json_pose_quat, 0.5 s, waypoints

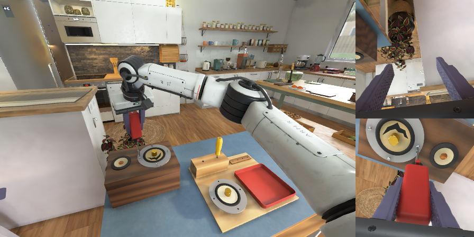R 663 -139 308, 37 1 -93, -4 100 0, 42. L 537 245 307, 74 -20 -65, 26 97 0, 80. Base. Camera 150 -46 599, 77 -45 -45, -50 -87 0
{"right": {"position": [0.663, -0.139, 0.308], "rotation": [0.188, -0.021, 0.982, 0.002], "gripper": 0.042}, "left": {"position": [0.537, 0.245, 0.307], "rotation": [0.417, 0.118, 0.899, -0.056], "gripper": 0.080}, "base": [0.000, 0.000, 0.000]}

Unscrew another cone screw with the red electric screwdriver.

{"right": {"position": [0.663, -0.139, 0.295], "rotation": [0.189, -0.021, 0.982, 0.003], "gripper": 0.032}, "left": {"position": [0.536, 0.245, 0.307]}}
